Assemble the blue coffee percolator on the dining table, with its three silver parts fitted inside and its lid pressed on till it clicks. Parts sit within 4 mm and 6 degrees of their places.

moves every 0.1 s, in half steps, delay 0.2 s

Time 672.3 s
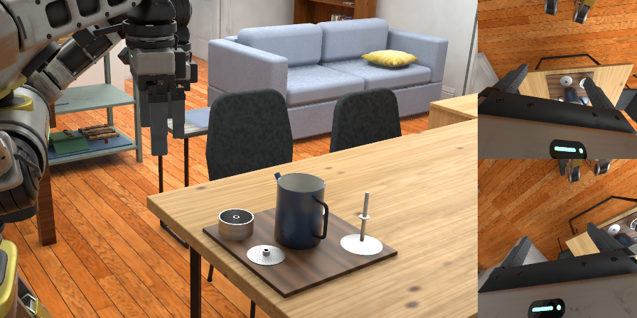C521 R471568443500600500476500597110e419534399 L472588516500600500475500597110e442544580

B500500466
L501500502 B500500476
R501498502 B500500487
B502500496
R501500502 B511500500
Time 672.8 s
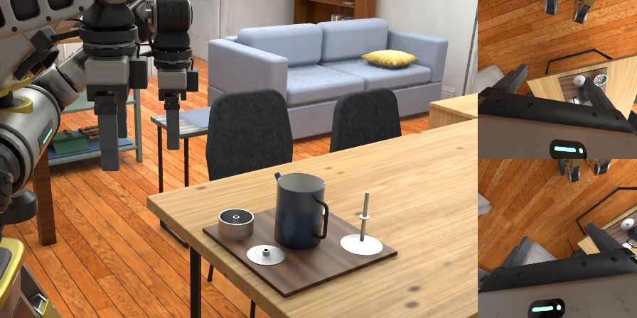C521 R462568431500600500491500600110e403534395 L473588503500600500490500600110e453544571

B524500500
B537500500
B548500500
L503500501 B556500500
B560500500
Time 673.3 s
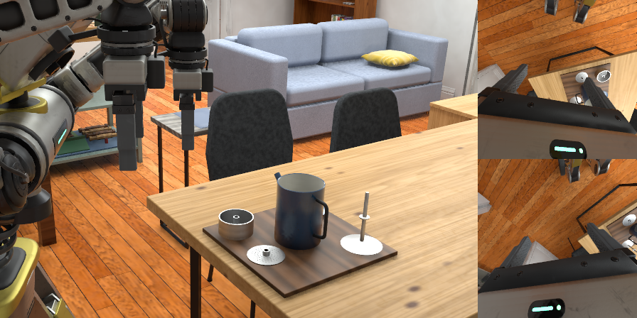C521 R470568432500600500491500600110e411534396 L482588503500600500491500600110e463544572

B560500500
B557500500
B550500500
B540500500
B528500500
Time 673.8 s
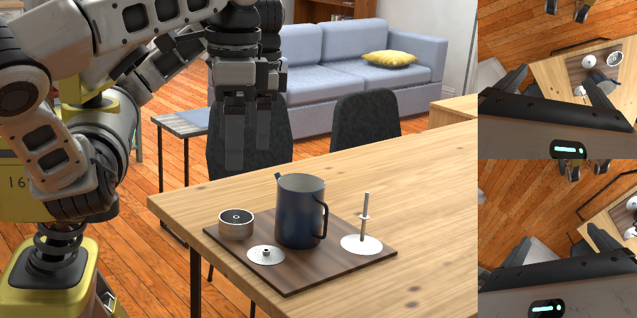C521 R503568435500600500491500600110e443534399 L515588506500600500491500600110e495544575

B515500500
hold
hold
hold
hold
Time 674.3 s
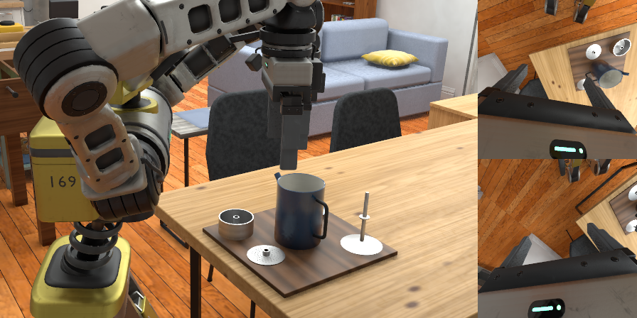C521 R517568436500600500491500600110e457534400 L529588508500600500491500600110e509544576

hold
hold
R500500500
hold
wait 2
L511508515500492500460
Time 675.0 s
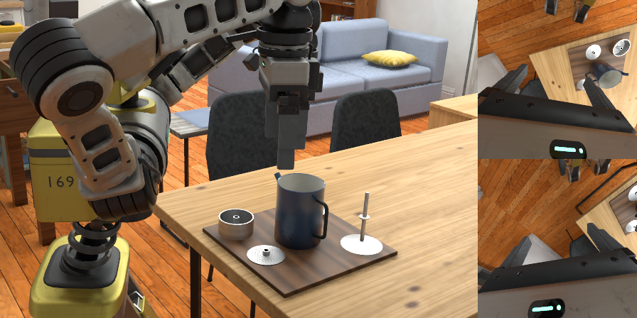C521 R516568436500600500491500600110e457534400 L528588507500600500491500600110e508544576

L525516533500484500460
L541524552500476500460
L552530567500470500470
L556534572500468500500
L557534574500466500500
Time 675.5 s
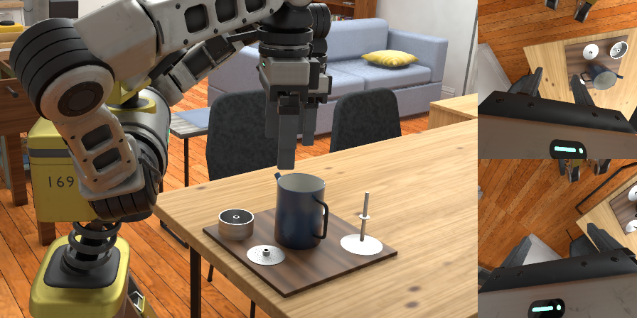C521 R516568436500600500491500600110e457534400 L535592516500600500477500597042e508546581

L558534575500464500500e494518542
L558534575500466500500
L557534574502466499500
L557534574502466499500
L557534574500466500500
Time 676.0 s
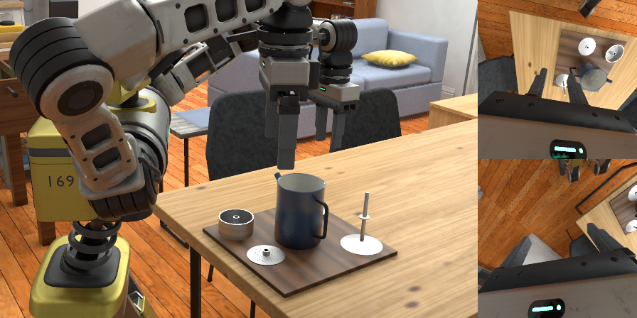C521 R516568436500600500491500600110e457534400 L550601537500600499447500585040e507553593

L557534574500464500500
L557538574502464499500
L556540572501466497500
L556544570499466498500
L553550569500466500500
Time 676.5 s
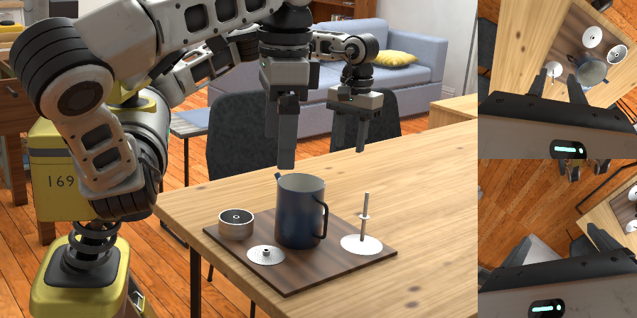C521 R516568436500600500491500600110e457534400 L566611557499600500422500562040e508560599

L549556564502466499500e513526495
L544564557502466499500
L537568545500468500500
L527570534500472500500
L517556519501484497500
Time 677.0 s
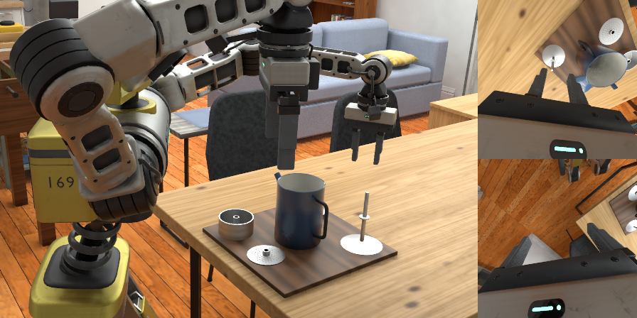C521 R516568436500600500491500600110e457534400 L579627575499600500406499534040e511568599

L507536506501494497500
L501520502
L501510502
hold
L500502500
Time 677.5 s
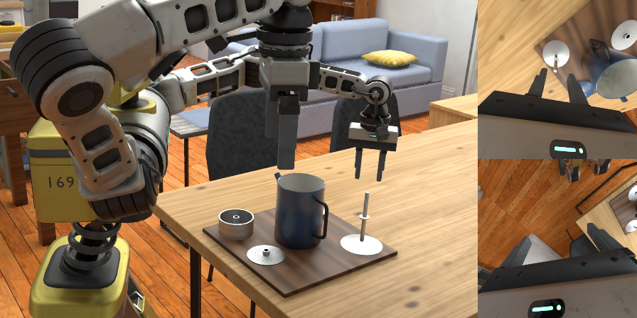C521 R516568436500600500491500600110e457534400 L582638579500600500403500523040e513575599

hold
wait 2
L502516506
L505534513
L505544513
L504546509
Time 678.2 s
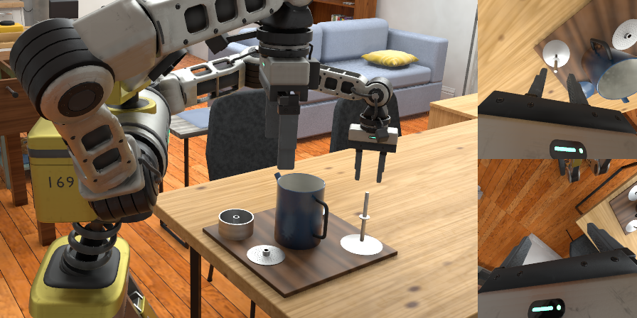C521 R516568436500600500491500600110e457534400 L582640579500600500403500523040e513576599

L502546506
L501546502
L500538500
L500526500
L500512500
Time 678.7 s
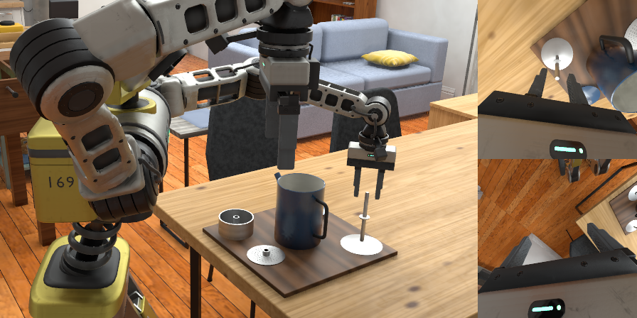C521 R516568436500600500491500600110e457534400 L583652581500600500403500523040e515583598

hold
hold
L500498500500500500460
hold
hold
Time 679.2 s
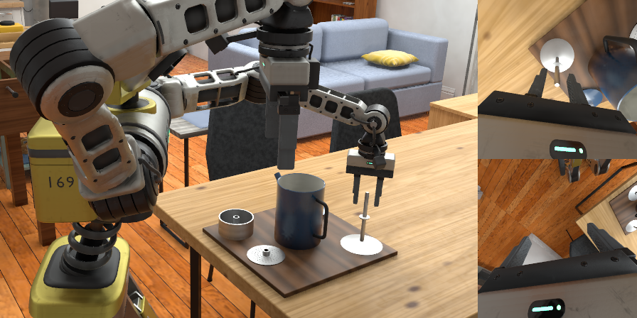C521 R516568436500600500491500600110e457534400 L583656581500600500403500523039e515585598

hold
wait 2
L500478500
L500452500
L500424500
L500404500e493448499
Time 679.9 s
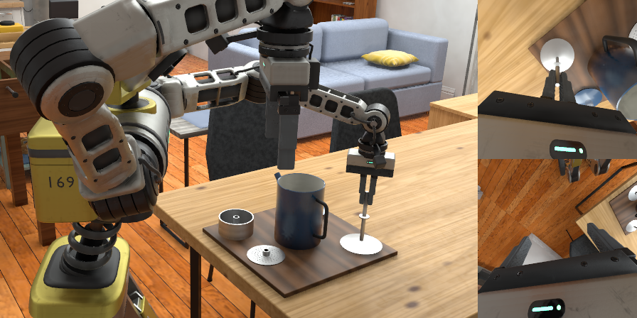C521 R516568436500600500491500600110e457534400 L583654581500600500403500524009e515584598

L500394500
L499394498
L496396500
L487396501
L467406503500498500500
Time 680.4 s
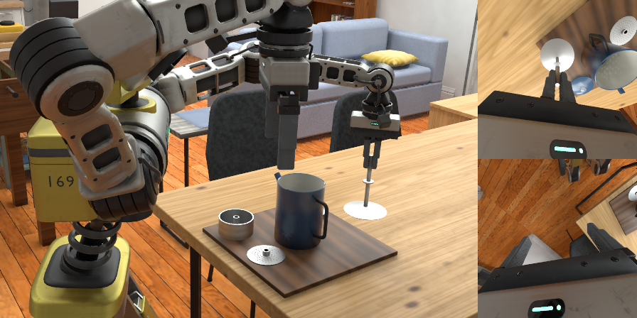C521 R516568436500600500491500600110e457534400 L583629581500600500403500524009e513571598

L444420506
L421448507
L404474508
L399490508e427488568
L405498507
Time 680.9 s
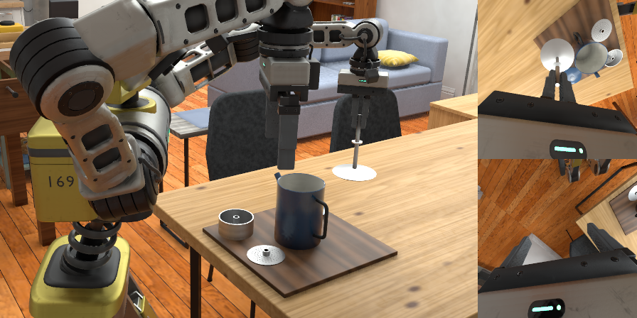C521 R516568436500600500491500600110e457534400 L571606582501600500403501523009e503560606

L428502504
L454502504
L475502502
L487500501
L496500500
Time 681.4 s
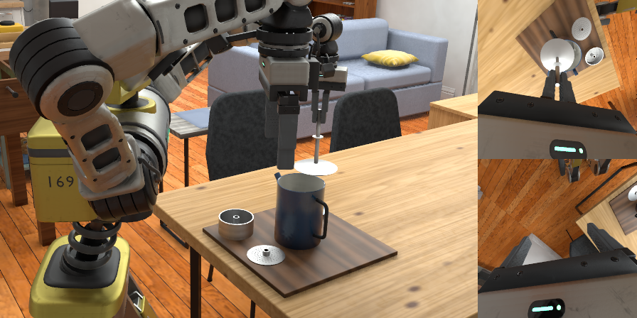C521 R516568436500600500491500600110e457534400 L550604584500600500403500523009e488560619

hold
hold
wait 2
L485506511
L470516521
L473534518
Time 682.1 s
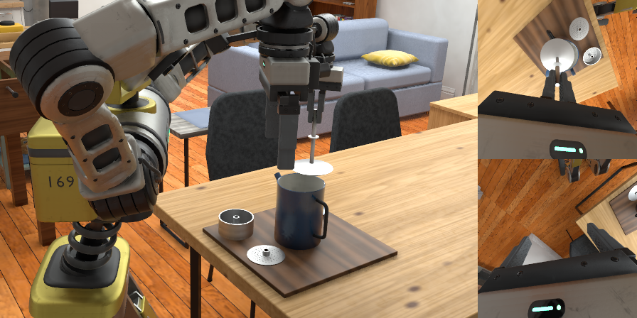C521 R516568436500600500491500600110e457534400 L548604584500600500403500523009e487560620

L487550510
L495554504
L498548501e498512505
L500554500e500512504
L500566500e502518506
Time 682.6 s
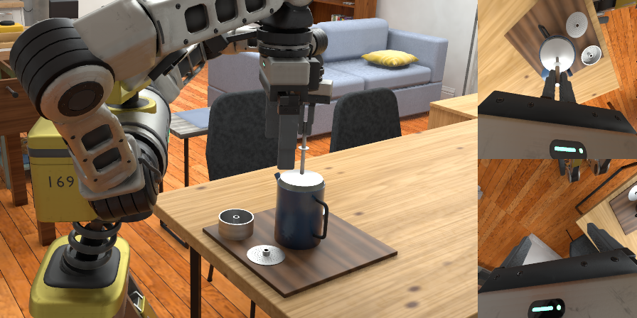C521 R516568436500600500491500600110e457534400 L543614587500600500403500523009e482566625

L500582500
L500592500
L500594500
L499590498
L499576498
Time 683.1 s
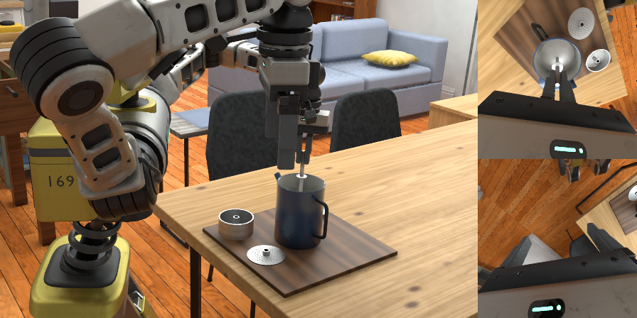C521 R516568436500600500491500600110e457534400 L543635587500600500403500523009e483572626

L500560500e513512495
L501540502e507506497
L500520500
L499508498
hold
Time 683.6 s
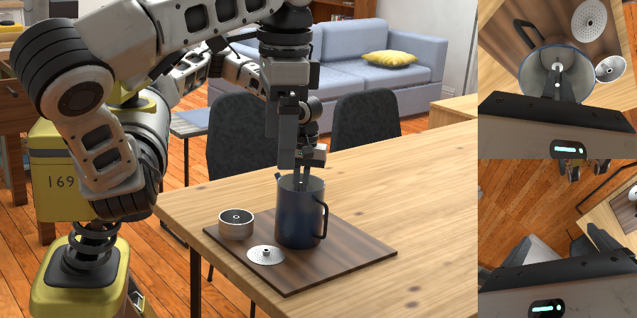C521 R516568436500600500491500600110e457534400 L543654587500600500403500523009e486577626

L500500500
hold
L500500500500502500531
hold
hold
hold
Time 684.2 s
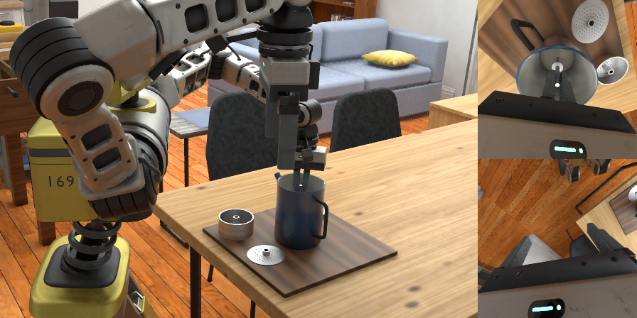C521 R516568436500600500491500600110e457534400 L543655587500600500403500523009e486578626

hold
hold
L500480500500500500496
L498454501500498500500
L488432503500496500500
L474422505500494500500
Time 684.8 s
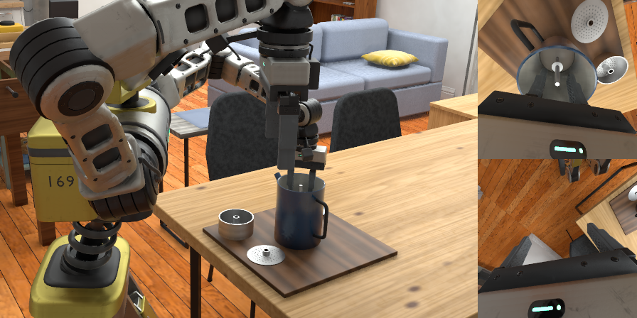C521 R516568436500600500491500600110e457534400 L543653587500600500403500524036e486577626

L442444507500494500500
L413476511501492502500
L401494513501490502500
L400500514498490501500
L399512512498492501500
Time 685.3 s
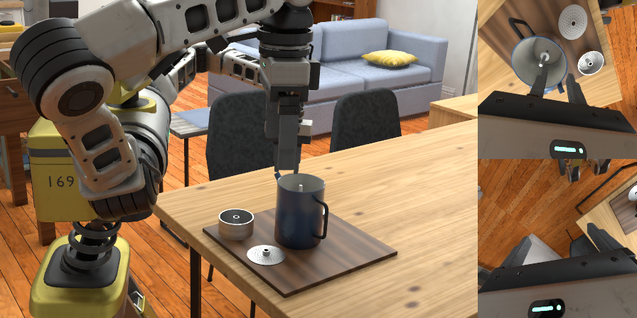C521 R516568436500600500491500600110e457534400 L531638589500600500402500518036e473576631

L405530512501492502500
L428558509501490502500
L452582505501490502500
L475590502501494502500
L490586502
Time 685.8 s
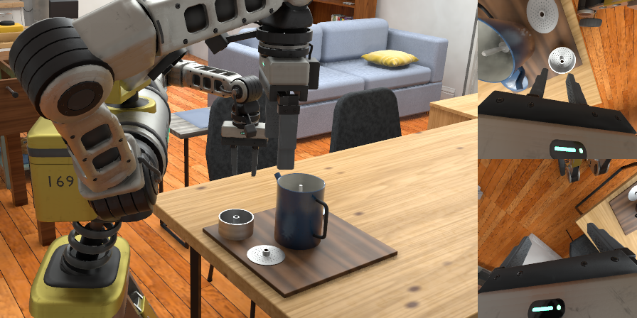C521 R516568436500600500491500600110e457534400 L506645592500600500400500509036e449588636

L498564501500498500500
L500540500
L500522500
L500512500
hold
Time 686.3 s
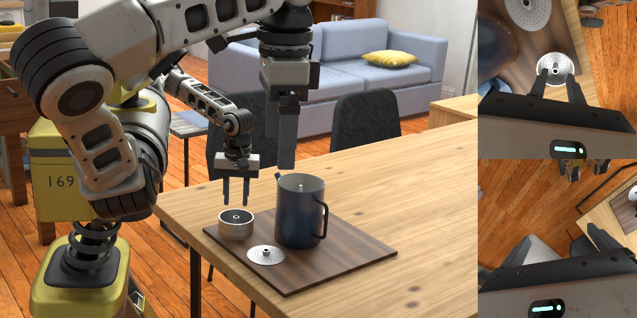C521 R516568436500600500491500600110e457534400 L502664592500600500400500506036e449590636

hold
hold
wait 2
L501512508
L503526516
L501536519
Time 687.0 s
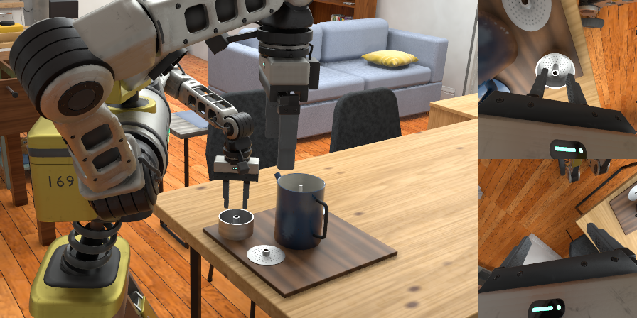C521 R516568436500600500491500600110e457534400 L503666592500600500400500506036e450590636

L501538513
L500540506
L501538502
L500530500e510506498
L499520498e504506498
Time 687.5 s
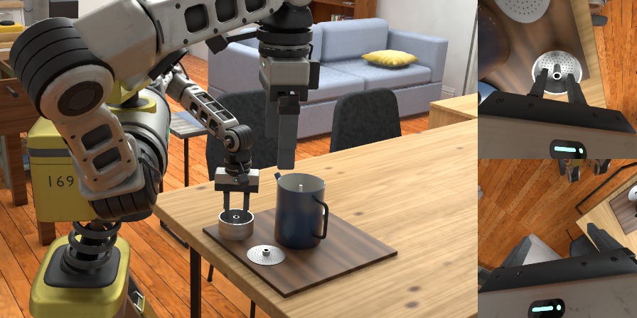C521 R516568436500600500491500600110e457534400 L503676596500600500400500506036e452590636

L500510500
hold
hold
hold
L500500500500502500464
hold
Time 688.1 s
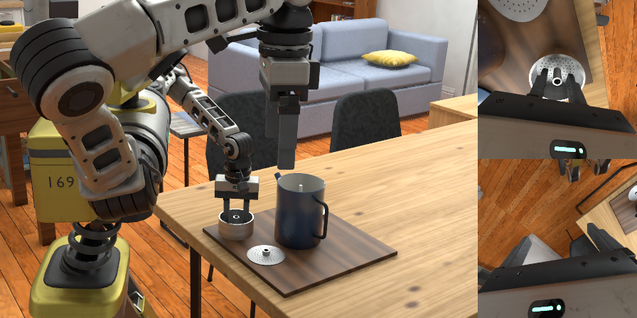C521 R516568436500600500491500600110e457534400 L503680596500600500400500506036e454591636

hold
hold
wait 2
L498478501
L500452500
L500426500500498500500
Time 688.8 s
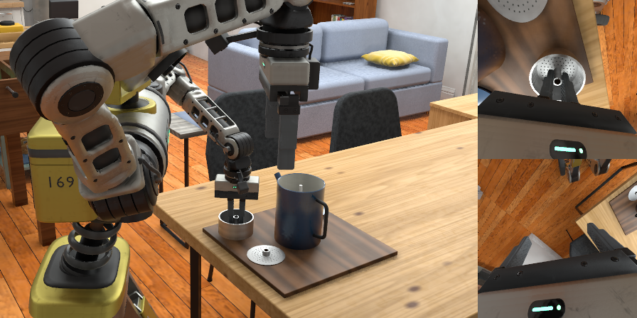C521 R516568436500600500491500600110e457534400 L503680596500600500400500507015e454591636

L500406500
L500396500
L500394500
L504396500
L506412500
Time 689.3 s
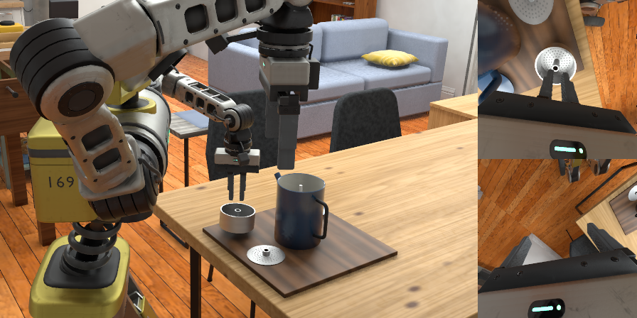C521 R516568436500600500491500600110e457534400 L503659596500600500400500506008e445591636

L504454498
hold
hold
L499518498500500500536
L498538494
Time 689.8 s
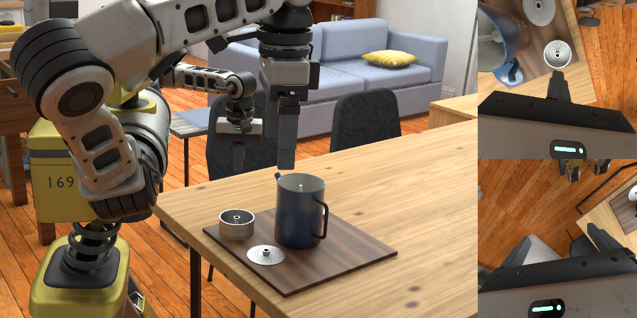C521 R516568436500600500491500600110e457534400 L504641595500600500400500506000e444590636

L499560492
L500574489
L498576490
L498568490
L500548494
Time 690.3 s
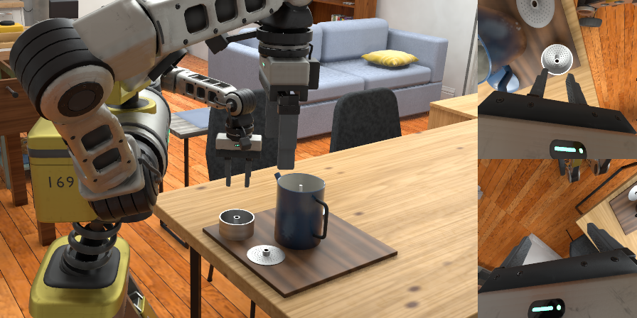C521 R516568436500600500491500600110e457534400 L503654594500600500400500506036e446590636

L498528496
L499514498
L499508498
hold
hold
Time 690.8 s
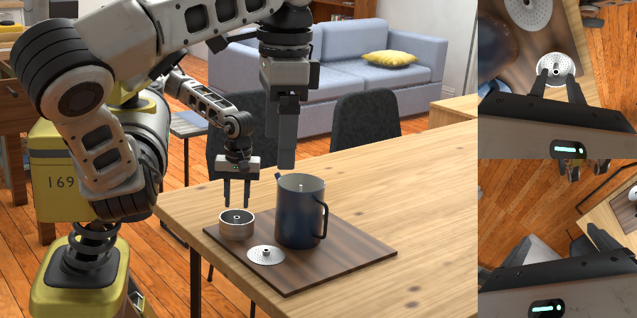C521 R516568436500600500491500600110e457534400 L503665592500600500400500506036e450590636

hold
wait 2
L501514508
L503528516
L501536517
L500538511
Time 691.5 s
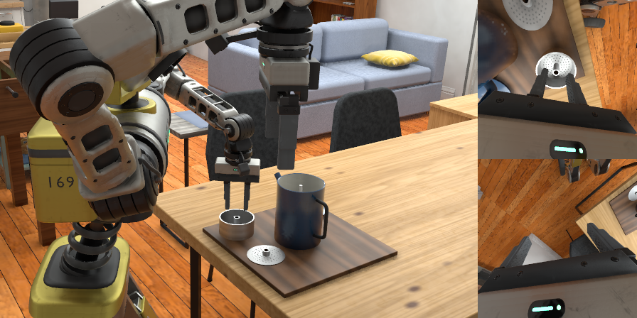C521 R516568436500600500491500600110e457534400 L503668593500600500400500506036e450591636

L500540506
L501538502
L500530500
L499520498
L500510500
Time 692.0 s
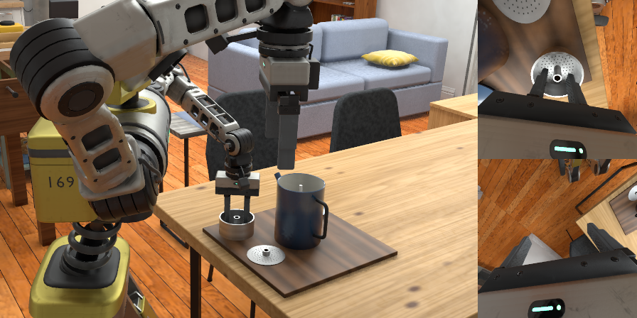C521 R516568436500600500491500600110e457534400 L503678595500600500400500506036e453592636

hold
hold
L500498500500500500464
hold
L500500500
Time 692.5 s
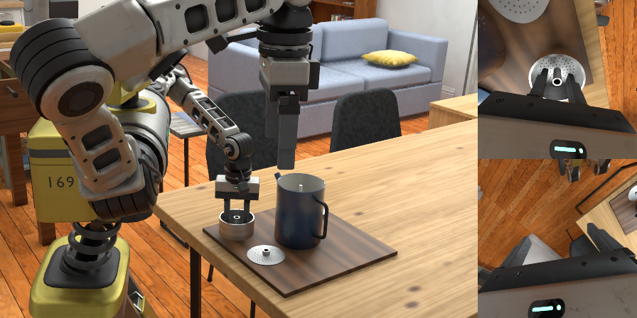C521 R516568436500600500491500600110e457534400 L503680595500600500400500506034e454592636

hold
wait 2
L500478500
L500452500
L500424500
L500406500
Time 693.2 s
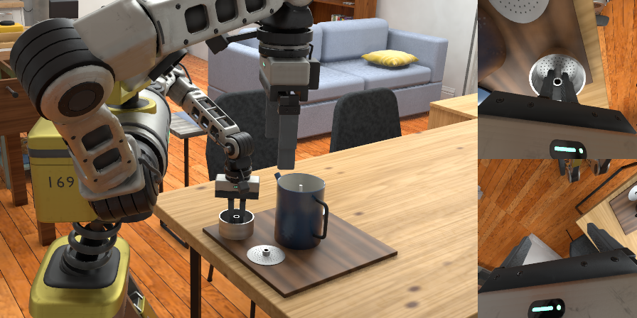C521 R516568436500600500491500600110e457534400 L503678595500600500400500506015e453592636

L500398500
L500396500
L504394498
L512396497
L532406489
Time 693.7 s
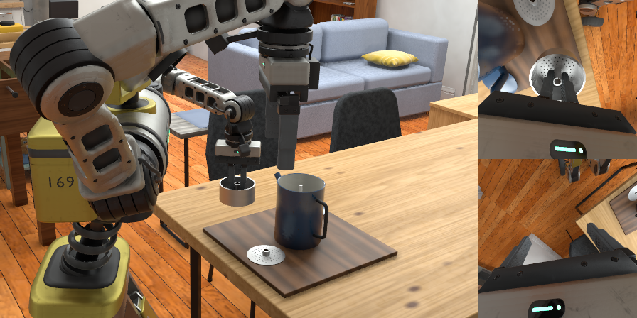C521 R516568436500600500491500600110e457534400 L503653595500600500400500506015e444590636

L553420482
Re500500500 L572446476e588464493
L580472473
L566488476
L543500484
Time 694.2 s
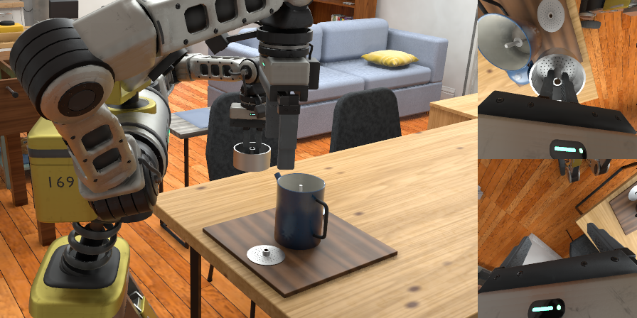C521 R516568436500600500491500600110e457534400 L514630592500600500400500506015e458585636

L525500492
L511500495
L504500498
hold
hold
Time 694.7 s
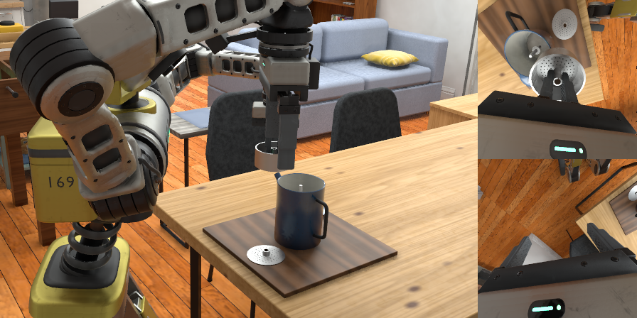C521 R516568436500600500491500600110e457534400 L525629588500600500400500506015e470581633

L500500500
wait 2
L521500498
L542500497
L560504498
L568510497
L558518497
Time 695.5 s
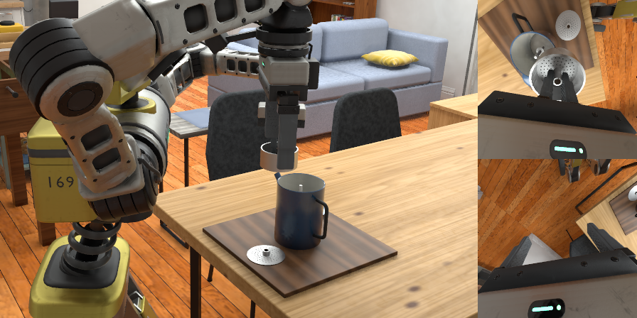C521 R516568436500600500491500600110e457534400 L530629588500600500400500506015e474580632

L539528499
L522536500
L506540500
L502534499
L500526500e500502500
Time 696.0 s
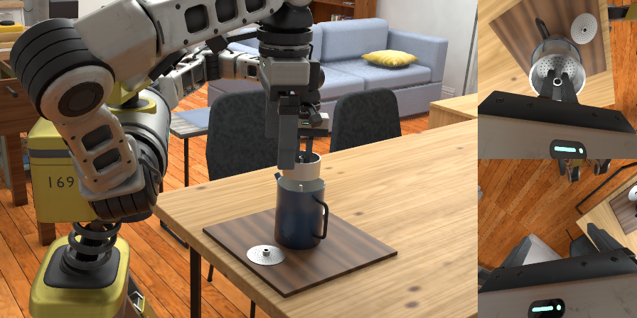C521 R516568436500600500491500600110e457534400 L543635587500600500400500506015e483581628

L500520500
L500516500
L500520500
L500526500
L500536500
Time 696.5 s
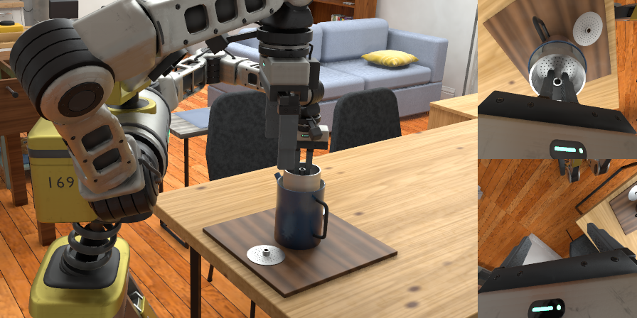C521 R516568436500600500491500600110e457534400 L543642587500600500400500506015e484582628

L500546500
L500550500
L500546500
L500534500
L500522500
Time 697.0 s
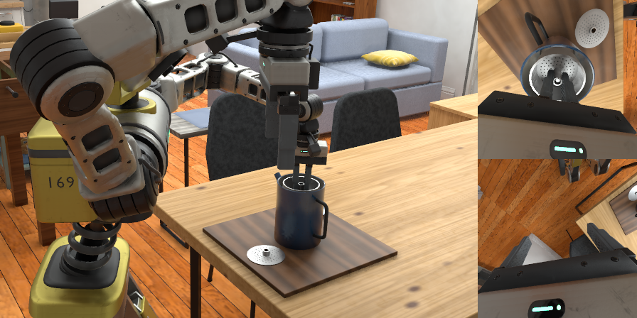C521 R516568436500600500491500600110e457534400 L543653587500600500400500506015e485586628

L500512500
hold
hold
L500500500500502500521
hold
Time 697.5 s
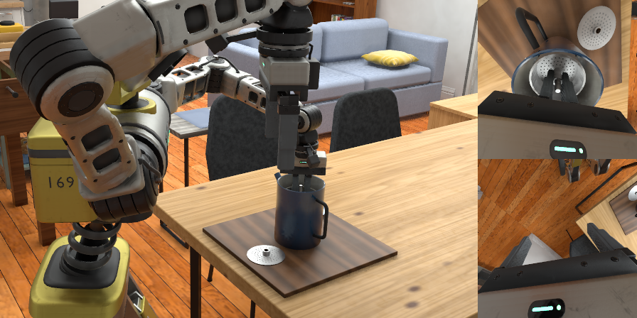C521 R516568436500600500491500600110e457534400 L543659587500600500400500506015e485588627

hold
hold
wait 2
L500478500500500500506
L498450501500498500500
L497422497502494499500e496468500
